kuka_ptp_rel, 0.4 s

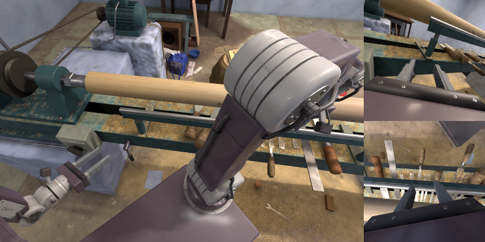R joints 96 0 118 4 52 -68, 42 -503 1078, 4 -17 -98, 50 86 -13, 50. L joints 18 66 117 90 77 4, 418 34 911, 29 -93 -23, -94 -32 11, 50. Torso joints 673. Camera -2 -43 1574, 45 -34 -83, -60 -80 0

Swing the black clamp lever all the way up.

R: PTP_REL {A1 11.83, A2 10.78, A3 -0.64, A4 7.24, A5 -14.10, A6 -9.64}
L: PTP_REL {A1 -3.61, A2 16.85, A3 -15.56, A4 5.88, A5 -1.30, A6 -2.95}
